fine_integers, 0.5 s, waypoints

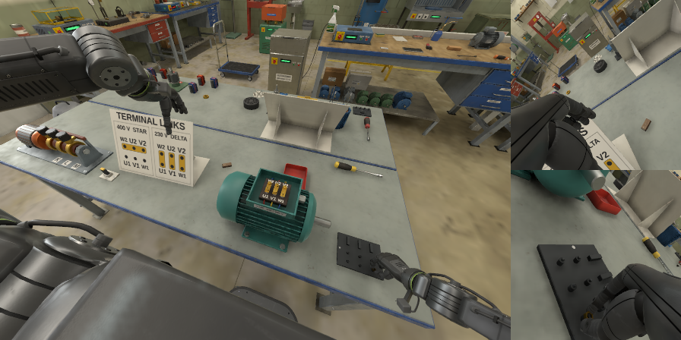R 365 -317 25, 0 0 -100, 86 50 0, 0, tips 13 29 105, 14 47 106, 5 37 57, -8 34 52, -18 33 47. L 443 369 404, 0 0 -100, -98 -21 0, 81, tips 13 10 103, 18 -89 104, 3 -90 105, -11 -90 102, -24 -88 86. Base. Camera 125 26 678, 61 21 -77, 33 -94 0
36542,-31730,2465,15650,27196,-30,27,1273,2915,10450,1428,4741,10584,514,3664,5748,-806,3376,5172,-1786,3341,4650,44292,36914,40400,24418,-19751,-21,8060,1261,1037,10329,1774,-8903,10426,337,-8953,10525,-1054,-9010,10210,-2366,-8787,8575,0,0,0

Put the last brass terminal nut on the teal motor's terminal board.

36513,-31694,3416,15651,27200,-31,0,1344,3551,10283,1516,4009,10356,514,3665,5618,-801,3468,4969,-1774,3390,4498,44272,36913,40408,24415,-19749,-16,8060,1261,1037,10329,1775,-8903,10426,337,-8953,10525,-1056,-9010,10210,-2368,-8786,8575,-1,4,-1
